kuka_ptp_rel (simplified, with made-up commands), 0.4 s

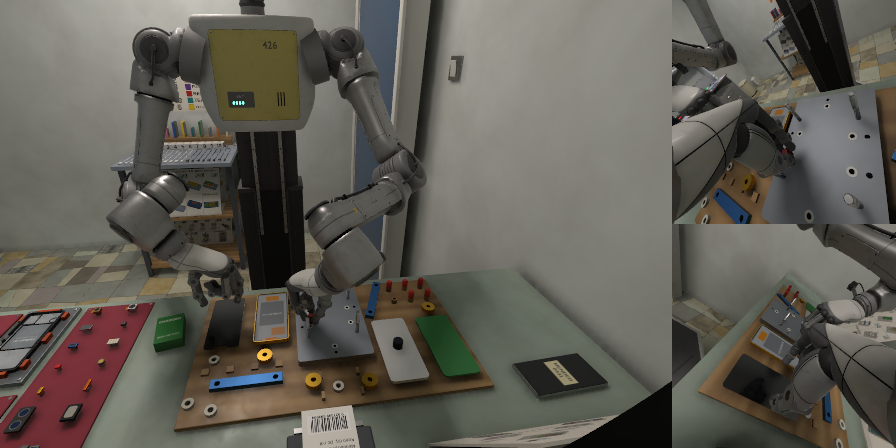R joints 13 16 -22 112 52 -91 -46, 492 -96 79, 0 2 -100, 6 100 2, 33, tips 13 16 134, 16 85 136, 6 47 80, -11 43 71. L joints 39 22 -39 79 81 -99 -93, 544 95 55, -3 -4 -100, 76 64 -5, 4, tips 17 -40 134, 26 -58 135, 6 -61 135, -12 -47 60. Torso joints 841. Base. Camera 1088 63 544, -88 14 -45, 15 99 1

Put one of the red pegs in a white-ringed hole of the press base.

R: GRIP(33.1)
L: PTP_REL {A1 0.00, A2 -0.28, A3 -0.24, A4 -0.84, A5 -0.26, A6 0.38, A7 -0.63}
L: GRIP(0.0)
L: SET_thumb({thumb_x 0.0, thumb_y 0.9, thumb_z 0.4})
